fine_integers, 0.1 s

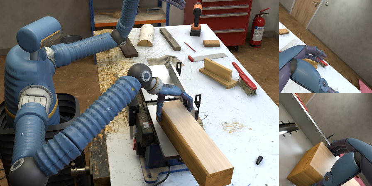R 610 -503 254, 19 -7 -98, 97 18 17, 92, tips 15 -16 142, 23 91 142, 6 92 142, -10 94 137. L 759 113 484, 46 -86 -22, -80 -51 33, 116, tips 15 27 139, 23 -111 142, 6 -111 142, -11 -112 137. Camera 317 -1526 1037, 13 83 -55, 99 -16 0
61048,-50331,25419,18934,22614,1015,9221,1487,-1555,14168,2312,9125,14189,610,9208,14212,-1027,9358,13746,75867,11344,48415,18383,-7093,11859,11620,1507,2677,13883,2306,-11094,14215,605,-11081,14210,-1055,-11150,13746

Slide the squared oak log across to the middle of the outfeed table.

61088,-50346,25705,18951,22604,1029,7725,1593,2250,14331,2191,6493,13826,591,7566,14010,-1023,8682,13738,75875,11345,48406,18369,-7091,11869,11620,1505,2676,13883,2307,-11094,14215,605,-11079,14211,-1055,-11149,13747
